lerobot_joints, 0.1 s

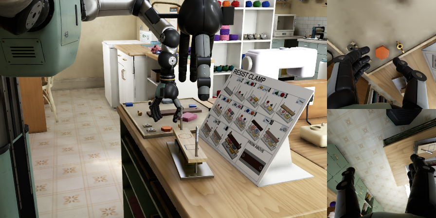R joints 150 55 -139 113 -83 29 45, 455 -371 343, 0 0 -100, 0 100 0, 126, tips 0 -75 145, 23 74 147, 0 74 147, -23 74 147. L joints 98 53 -124 118 -65 -8 -52, 419 279 62, -2 1 -100, 91 -41 -2, 54, tips 0 37 145, 23 -36 147, 0 -35 147, -23 -35 147. Torso joints 811. Base. Camera 379 -945 461, 2 96 -28, 100 -2 0
{"right_j1.pos": 150.0, "right_j2.pos": 55.5, "right_j3.pos": -138.8, "right_j4.pos": 112.9, "right_j5.pos": -83.1, "right_j6.pos": 29.1, "right_j7.pos": 45.3, "right_grip.pos": 100, "right_thumb_x.pos": 0.0, "right_thumb_y.pos": -75.3, "right_thumb_z.pos": 145.1, "right_index_x.pos": 23.0, "right_index_y.pos": 73.7, "right_index_z.pos": 146.7, "right_middle_x.pos": 0.0, "right_middle_y.pos": 73.7, "right_middle_z.pos": 146.7, "right_ring_x.pos": -23.0, "right_ring_y.pos": 73.7, "right_ring_z.pos": 146.7, "left_j1.pos": 98.0, "left_j2.pos": 52.8, "left_j3.pos": -123.5, "left_j4.pos": 118.4, "left_j5.pos": -64.6, "left_j6.pos": -7.8, "left_j7.pos": -52.0, "left_grip.pos": 43, "left_thumb_x.pos": 0.0, "left_thumb_y.pos": 36.5, "left_thumb_z.pos": 144.6, "left_index_x.pos": 23.0, "left_index_y.pos": -35.5, "left_index_z.pos": 146.7, "left_middle_x.pos": 0.0, "left_middle_y.pos": -35.4, "left_middle_z.pos": 146.7, "left_ring_x.pos": -23.0, "left_ring_y.pos": -35.4, "left_ring_z.pos": 146.5, "t1.pos": 811.1, "forward.pos": 0.0, "left.pos": 0.0, "turn_left.pos": 0.0}

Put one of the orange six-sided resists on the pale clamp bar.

{"right_j1.pos": 150.0, "right_j2.pos": 55.5, "right_j3.pos": -138.8, "right_j4.pos": 112.9, "right_j5.pos": -83.1, "right_j6.pos": 29.1, "right_j7.pos": 45.3, "right_grip.pos": 100, "right_thumb_x.pos": 0.0, "right_thumb_y.pos": -75.3, "right_thumb_z.pos": 145.1, "right_index_x.pos": 23.0, "right_index_y.pos": 73.6, "right_index_z.pos": 146.8, "right_middle_x.pos": 0.0, "right_middle_y.pos": 73.6, "right_middle_z.pos": 146.8, "right_ring_x.pos": -23.0, "right_ring_y.pos": 73.6, "right_ring_z.pos": 146.8, "left_j1.pos": 98.0, "left_j2.pos": 52.4, "left_j3.pos": -123.4, "left_j4.pos": 118.3, "left_j5.pos": -64.6, "left_j6.pos": -7.7, "left_j7.pos": -51.7, "left_grip.pos": 43, "left_thumb_x.pos": 0.0, "left_thumb_y.pos": 36.4, "left_thumb_z.pos": 144.6, "left_index_x.pos": 23.0, "left_index_y.pos": -36.0, "left_index_z.pos": 146.6, "left_middle_x.pos": 0.0, "left_middle_y.pos": -35.9, "left_middle_z.pos": 146.6, "left_ring_x.pos": -23.0, "left_ring_y.pos": -35.8, "left_ring_z.pos": 146.4, "t1.pos": 811.1, "forward.pos": -0.1, "left.pos": 0.0, "turn_left.pos": 0.0}
